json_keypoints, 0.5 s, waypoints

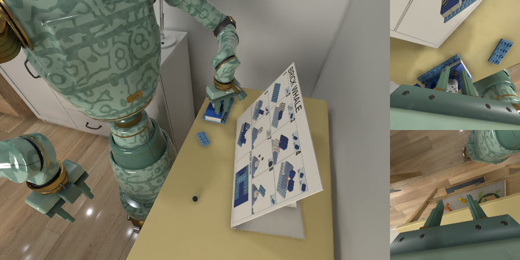R 347 -314 130, 1 -1 -100, -34 94 -1, 55. L 330 242 59, -8 3 -100, -34 -94 0, 26. Base. Camera 741 -243 646, -52 43 -74, 70 71 -7
{"right": {"points": [346.4, -313.1, 249.7, 360.0, -348.7, 130.0, 334.4, -278.7, 129.4]}, "left": {"points": [339.7, 239.1, 178.4, 322.6, 220.7, 58.9, 338.3, 263.7, 58.8]}, "base": [0.0, 0.0, 0.000]}

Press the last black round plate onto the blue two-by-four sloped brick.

{"right": {"points": [346.4, -313.2, 249.5, 359.9, -348.6, 129.8, 334.3, -278.7, 129.3]}, "left": {"points": [371.8, 173.1, 218.9, 350.8, 146.7, 99.4, 372.6, 206.7, 99.4]}, "base": [0.0, 0.0, 0.001]}
